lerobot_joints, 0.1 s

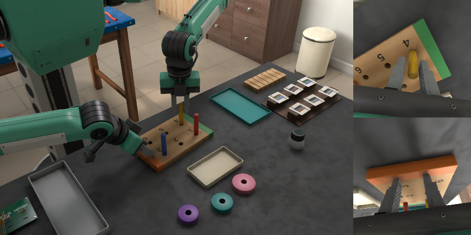R joints 73 40 -85 104 -88 55 151, 567 -48 835, 3 58 -81, -100 5 0, 35. L joints 95 33 -101 106 92 -81 28, 551 113 878, 0 0 -100, 69 73 0, 23. Torso joints 560. Camera 1118 -447 1464, -57 55 -61, 71 71 -3
{"right_j1.pos": 73.2, "right_j2.pos": 40.0, "right_j3.pos": -85.1, "right_j4.pos": 104.0, "right_j5.pos": -87.8, "right_j6.pos": 55.0, "right_j7.pos": 151.0, "right_grip.pos": 32, "left_j1.pos": 95.1, "left_j2.pos": 33.4, "left_j3.pos": -101.2, "left_j4.pos": 105.7, "left_j5.pos": 91.7, "left_j6.pos": -80.6, "left_j7.pos": 28.4, "left_grip.pos": 21, "t1.pos": 559.7}

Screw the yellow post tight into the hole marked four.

{"right_j1.pos": 72.7, "right_j2.pos": 39.8, "right_j3.pos": -85.7, "right_j4.pos": 103.7, "right_j5.pos": -88.6, "right_j6.pos": 54.6, "right_j7.pos": 151.0, "right_grip.pos": 32, "left_j1.pos": 94.6, "left_j2.pos": 33.3, "left_j3.pos": -101.1, "left_j4.pos": 105.6, "left_j5.pos": 91.4, "left_j6.pos": -80.6, "left_j7.pos": 55.8, "left_grip.pos": 21, "t1.pos": 563.2}
